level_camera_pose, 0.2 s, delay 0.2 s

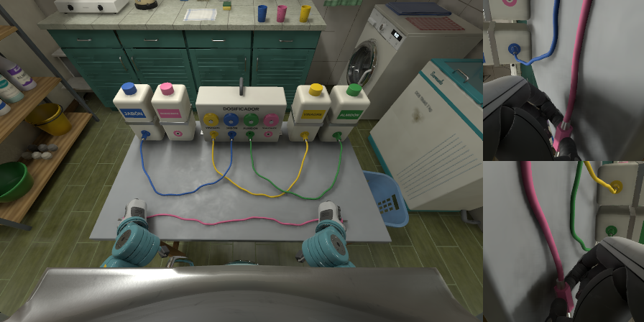R 301 572 163, 71 71 -1, 1 0 100, 2, tips 19 34 106, 18 58 108, 7 43 68. L -354 572 168, -71 71 -3, 5 1 -100, 2, tips 18 -34 106, 19 -58 108, 6 -43 68. Base. Head 0 56. Camera 578, 0 83 56, 100 0 0
R575643291571571499501500600002t500500500i500500500m500500500 L411643292429571497505501400002t500500500i500500500m500500500 B500500500 E500500

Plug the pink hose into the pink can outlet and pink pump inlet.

R571632306567573515479500598000t500512494i503487492m500500495 L412633306432572514480501402000t501486492i502515491m500500495
